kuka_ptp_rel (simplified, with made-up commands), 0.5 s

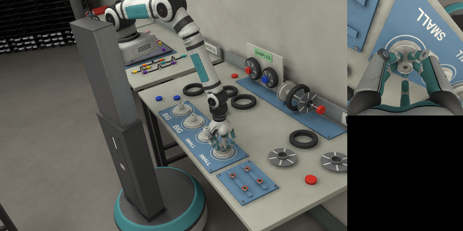R joints 82 74 85 0 21 -139, 133 -530 46, 0 0 -100, 54 84 0, 32, tips 0 -22 146, 21 -7 146, 14 19 146, -15 20 146, -23 -7 146. Torso joints 932. Base. Camera -636 -1384 957, 46 72 -53, 77 -61 -17

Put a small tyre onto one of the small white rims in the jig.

PTP_REL {A1 -0.03, A2 -2.07, A3 1.73, A4 -0.01, A5 0.32, A6 0.03}
GRIP(47.2)
SET_thumb({thumb_x 0.0, thumb_y -10.6, thumb_z 0.3})
SET_index({index_x 8.2, index_y -3.4, index_z 0.1})
SET_middle({middle_x 4.4, middle_y 7.5, middle_z 0.4})
SET_ring({ring_x -5.2, ring_y 6.3, ring_z 0.3})
SET_little({little_x -9.1, little_y -3.2, little_z 0.4})
